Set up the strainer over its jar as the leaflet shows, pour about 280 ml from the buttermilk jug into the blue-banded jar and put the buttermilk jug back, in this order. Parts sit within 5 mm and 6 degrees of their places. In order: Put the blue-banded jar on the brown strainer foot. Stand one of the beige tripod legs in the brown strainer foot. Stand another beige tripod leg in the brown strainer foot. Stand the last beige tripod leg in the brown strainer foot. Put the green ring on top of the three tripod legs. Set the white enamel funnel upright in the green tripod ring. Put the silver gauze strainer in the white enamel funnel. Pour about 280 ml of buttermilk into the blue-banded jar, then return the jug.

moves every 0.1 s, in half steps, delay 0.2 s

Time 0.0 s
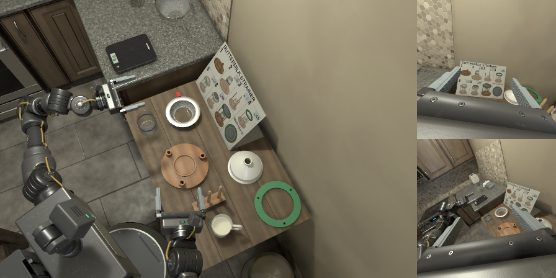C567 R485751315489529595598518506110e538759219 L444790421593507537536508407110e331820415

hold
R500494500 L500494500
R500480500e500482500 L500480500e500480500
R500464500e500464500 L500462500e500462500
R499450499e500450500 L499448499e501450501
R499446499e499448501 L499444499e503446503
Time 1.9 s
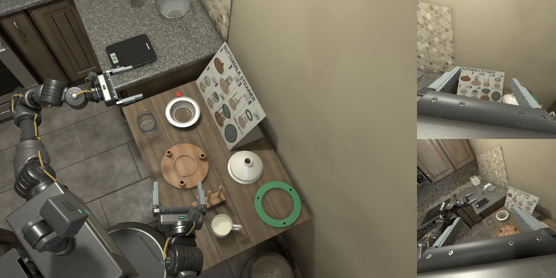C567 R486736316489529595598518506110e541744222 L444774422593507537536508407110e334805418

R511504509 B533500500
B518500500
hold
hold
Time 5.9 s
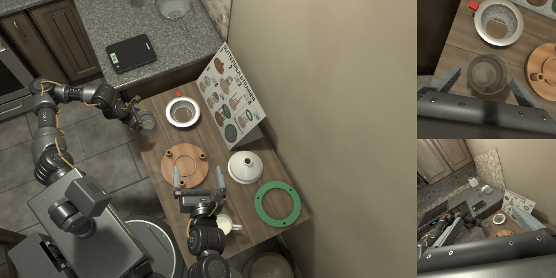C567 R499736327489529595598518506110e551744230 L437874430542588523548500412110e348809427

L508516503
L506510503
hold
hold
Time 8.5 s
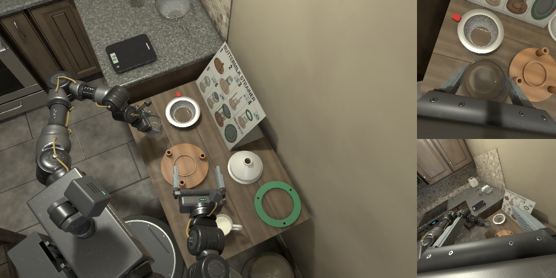C567 R499736327489529595598518506110e551744230 L452863418543588521544500410088e370802433

L575490417500506500500e643440499
L574494415500506500500e643438487
L575496417500506500500e643434473
L574500418500506500500e639434460
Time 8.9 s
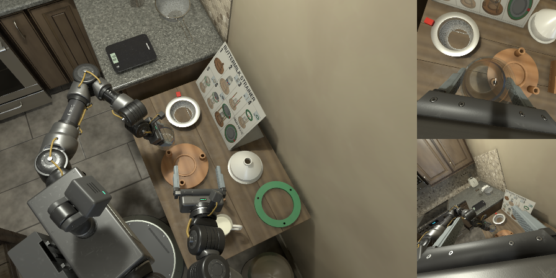C567 R499736327489529595598518506110e551744230 L467861402544588520541500409088e398791434

L571504421499506501500e630432450
L564520428499506501500e610460447
L551534440500506500500e583500456
L530544462e546532475
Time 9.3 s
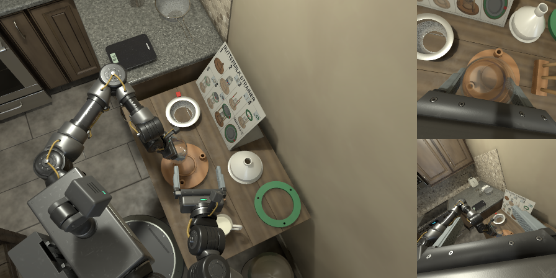C567 R499736327489529595598518506110e551744230 L481863386544588518537500407088e424780425

L512542486e514538492
L501526499499502499500e496522501
L497510500e494508503
Le496500501
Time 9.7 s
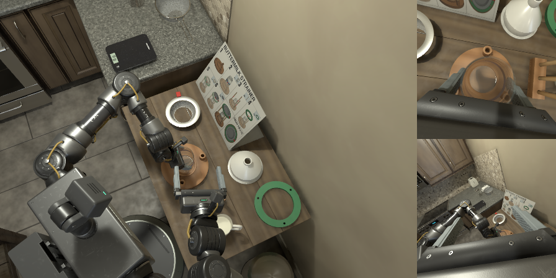C567 R499736327489529595598518506110e551744230 L486871381544588517536500407088e430784421

hold
hold
L499500501
L499504501
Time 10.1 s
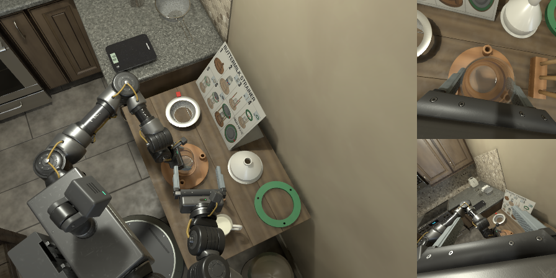C567 R499736327489529595598518506110e551744230 L485871381545588517535500406088e430786421

L499508501
L499510499501500501500
L499510499
L500510500
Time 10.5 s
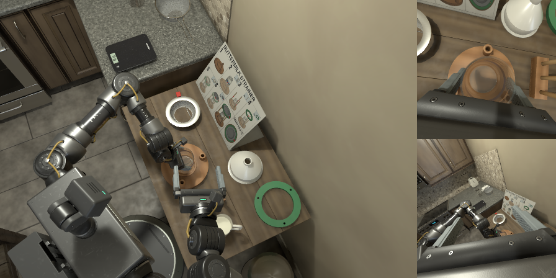C567 R499736327489529595598518506110e551744230 L485873382545588517535500406088e430787421

L500506500
L500502500
hold
hold
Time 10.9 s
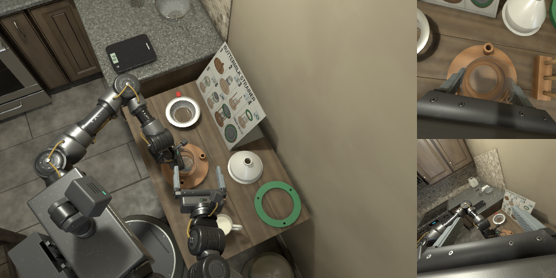C567 R499736327489529595598518506110e551744230 L485874382544588517535501406088e430789421

hold
L500500500500500500518
hold
hold
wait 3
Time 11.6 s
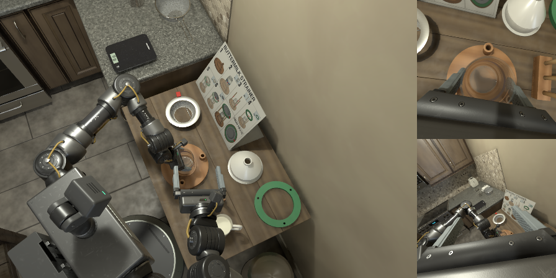C567 R499736327489529595598518506110e551744230 L485874382545588517535500406088e430789421

hold
hold
L493490498
L485472495
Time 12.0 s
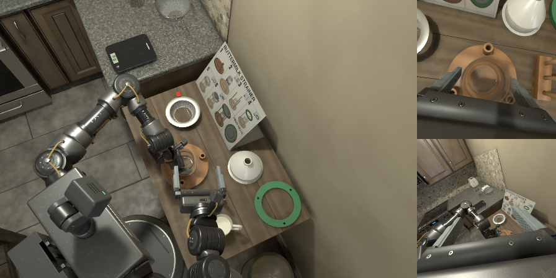C567 R499736327489529595598518506110e551744230 L485874382544588517535500406106e430789421

L473446490
L462420484e514400489
L454406478500504500496e514380483
L455402471500510500500e503368480
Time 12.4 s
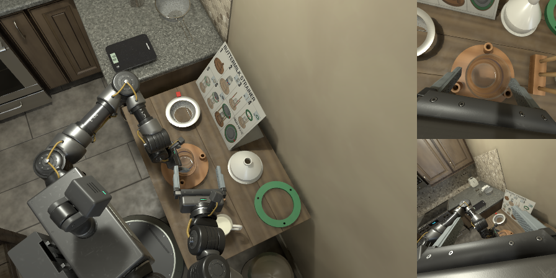C567 R499736327489529595598518506110e551744230 L482867380545588517535500406106e430784421

L473414454500520500476e506386472
L500430431500530500500e521412461
L524450410500538503467e536444454
L539464402500540503500
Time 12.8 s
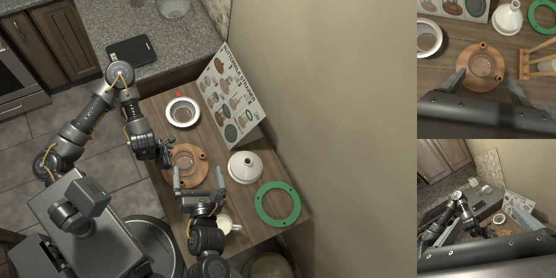C567 R499736327489529595598518506110e551744230 L475847371547587511523500403081e433756415

L546468400500540500474
L546472398499540499500
L547476396499540499500
L550486399499540499500
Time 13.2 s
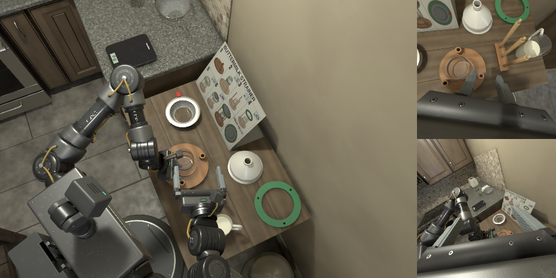C567 R499736327489529595598518506110e551744230 L484841351548588498496500400042e442752406

L548504418500536500500
L539522446500528500500e527536485
L526526475499518499500e513534499
L510516493
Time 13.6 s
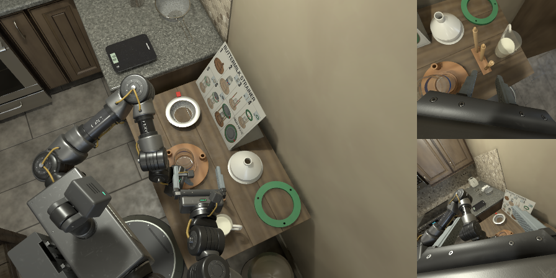C567 R499736327489529595598518506110e551744230 L493841334546588487472501404042e450756399

hold
hold
hold
L511520497
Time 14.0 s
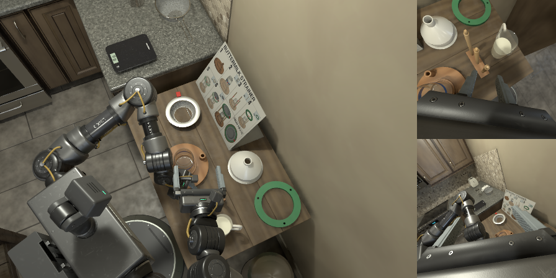C567 R499736327489529595598518506110e551744230 L495843334546587485468500405042e450759400

L521540496
L528558492
L533560491
L527552491
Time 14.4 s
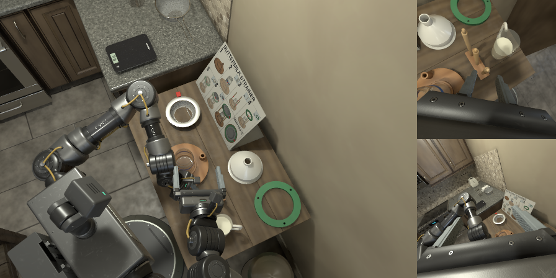C567 R499736327489529595598518506110e551744230 L498850333546587485468500405042e453766399

L519538493
L511524495
L509516497
L504510499
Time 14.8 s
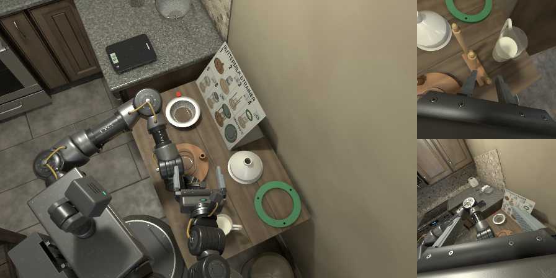C567 R499736327489529595598518506110e551744230 L503858331546587485468500405042e455774397

L503504500
hold
L500500500500500500460
L500500500500500500460
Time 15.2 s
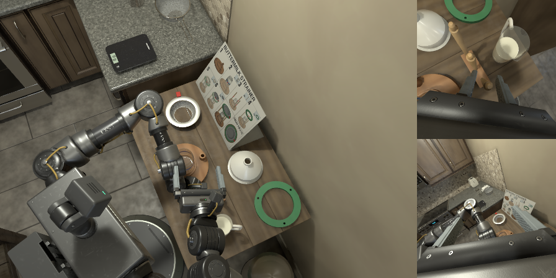C567 R499736327489529595598518506110e551744230 L503859331546587485468500405042e456775397

L499500501500500500460
L499500501500500500471
hold
hold
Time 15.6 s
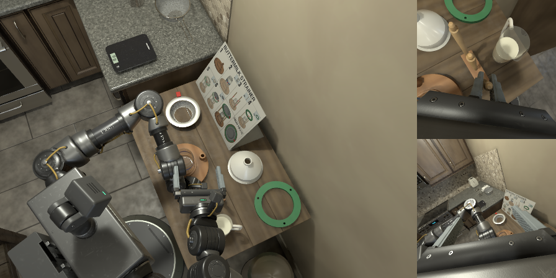C567 R499736327489529595598518506110e551744230 L503859331546587485468500405013e455775397

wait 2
L500474500
L500446500
L499412499e492420494
L494398500e485404493
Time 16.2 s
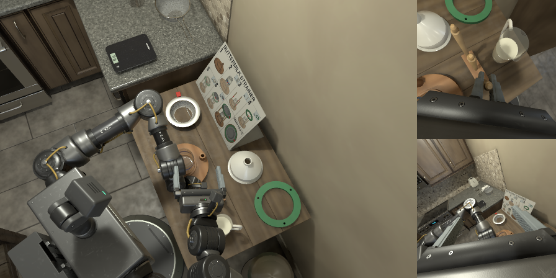C567 R499736327489529595598518506110e551744230 L503856331546587485468500405013e455774397

L474404511500498500500e473412504
L449432524500496500500
L428464549500496500500
L418486570500496500500
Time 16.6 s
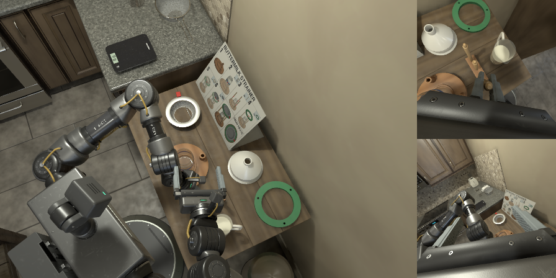C567 R499736327489529595598518506110e551744230 L498837333547587486470500405013e450755398

L418498590500496503500
L423502599500496503500
L431502602499496501500e386512587
L436504606500496500500
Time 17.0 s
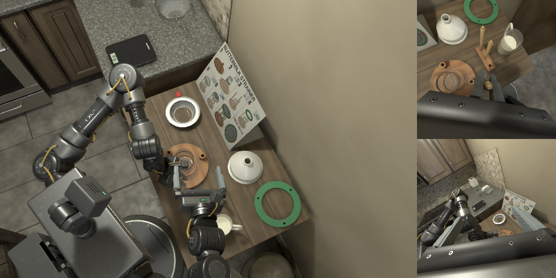C567 R499736327488529595598518506110e551744230 L483835349547587487472500404013e434754413

L441502609500496500500
L448502611501496501500
L458502615501494501500
L471506614500494500500e369530537
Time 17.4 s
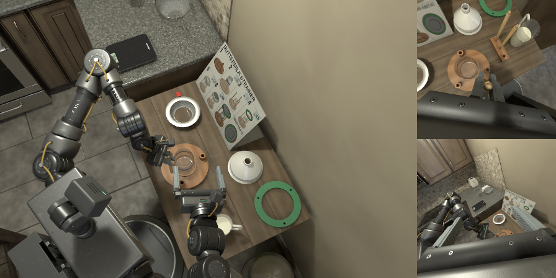C567 R499736327489529595598518506110e551744230 L472835368547587487475500403013e414757426

L487524602
L500542581500496500500
L505554548
L505552520
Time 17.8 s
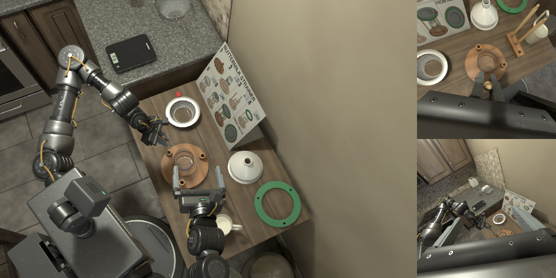C567 R498736327489529595598518506110e551744230 L467840390547587489478499402013e387767435

L501532501
L500512497
hold
hold
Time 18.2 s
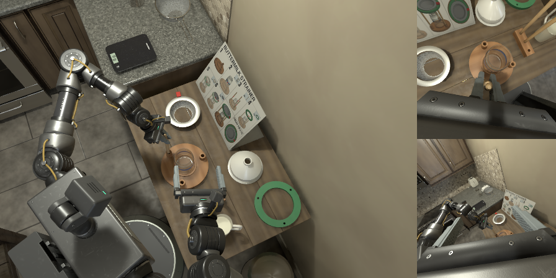C567 R499736327489529595598518506110e551744230 L468847393547588489479500402013e386772435

hold
L501502501
L501506501
L501510501501500499500
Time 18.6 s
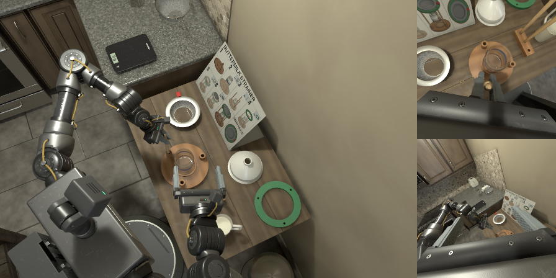C567 R499736327489529595598518506110e551744230 L468847393547588489479500402013e386772435

L501512501
L500512503
L500512500
L500512500
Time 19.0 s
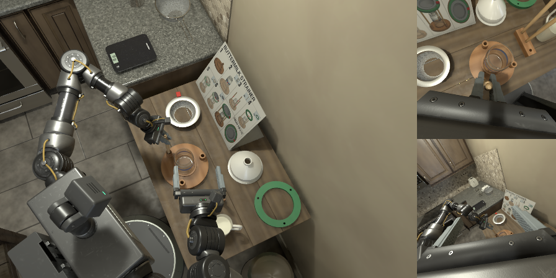C567 R499736327489529595598518506110e551744230 L468849393548587490479501402013e386774436

L500512500
L500512500
L500512500
L500512500
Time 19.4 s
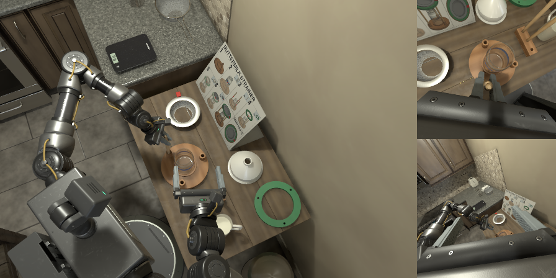C567 R499736327489529595598518506110e551744230 L468851393548587490479500402013e386775436

L499512501
L499512501
L500512500
L500512500
